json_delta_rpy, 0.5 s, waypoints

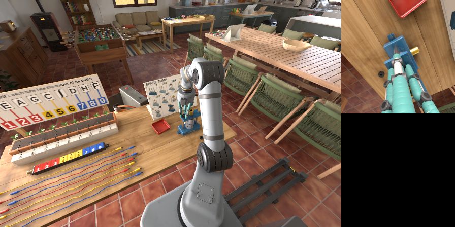R 539 -220 174, 0 0 -100, 96 26 0, 26. Camera 13 133 807, 64 -31 -70, -44 -90 0

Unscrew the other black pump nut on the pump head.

{"arm": {"position": {"x": 0.7, "y": -0.2, "z": 0.0}, "rotation": {"roll": -0.2, "pitch": -0.2, "yaw": 6.1}, "grip": 0.32}}
